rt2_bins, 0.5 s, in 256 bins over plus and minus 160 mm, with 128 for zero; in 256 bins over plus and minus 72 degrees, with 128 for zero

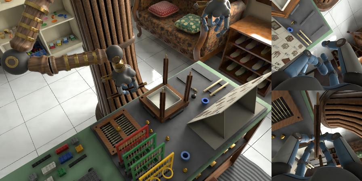R 346 -143 128, -2 19 -98, -43 88 18, 26, tips 0 -23 178, 23 2 178, 2 22 177, -22 -2 177. L 459 363 342, 0 0 -100, -100 -9 0, 55, tips 0 37 179, -26 0 114, 0 -37 179, -35 0 179. Base. Camera 1054 -528 973, -58 35 -73, 58 81 -7

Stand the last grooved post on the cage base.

0 133 132 136 146 147 86 241 128 128 128 128 126 128 126 128 129 128 129 128 128 128 128 128 128 128 183 128 128 128 128 128 128 128 128 128 128 128 128 128 128 128
